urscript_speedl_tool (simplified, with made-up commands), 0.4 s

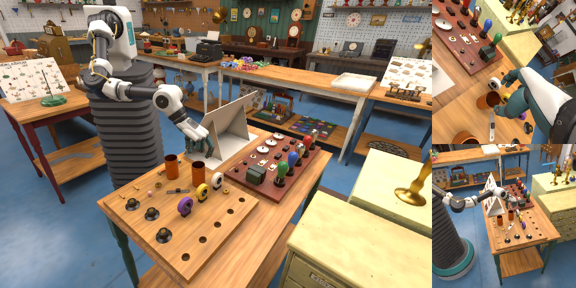R -56 447 684, 0 100 0, 95 0 -32, 54, tips 15 12 124, 24 81 125, 7 81 125, -10 40 66, -21 39 60. Base. Camera 597, 1 51 86, 100 -1 0

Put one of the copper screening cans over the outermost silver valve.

speedl(in_tool([0.001, -0.002, 0.038, 0.00, 0.00, 0.00]), a=5)
rq_move(62)
set_thumb([0.001, -0.022, 0.000])
set_index([0.000, 0.025, 0.000])
set_middle([0.000, 0.022, 0.000])
set_ring([0.000, 0.000, 0.000])
set_little([0.000, 0.000, 0.000])
set_base([0.000, 0.000, 0.000])
